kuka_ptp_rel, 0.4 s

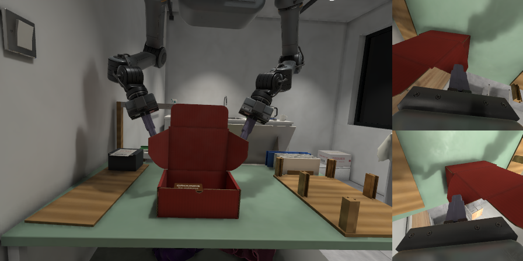R joints -44 2 20 114 -61 -39 36, 184 -221 1003, 28 41 -87, -15 91 38, 0. L joints -35 23 -26 116 -20 -46 43, 196 69 1004, 25 -43 -87, 22 90 -38, 0. Torso joints 743. Base. Camera 833 -132 1100, -99 7 -12, 7 100 4

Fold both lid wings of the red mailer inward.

R: PTP_REL {A1 -1.50, A2 -2.79, A3 -3.42, A4 1.27, A5 4.12, A6 -2.44, A7 -3.74}
L: PTP_REL {A1 0.56, A2 -2.78, A3 -4.80, A4 -0.98, A5 7.00, A6 -1.89, A7 -5.20}
L: GRIP(0.4)
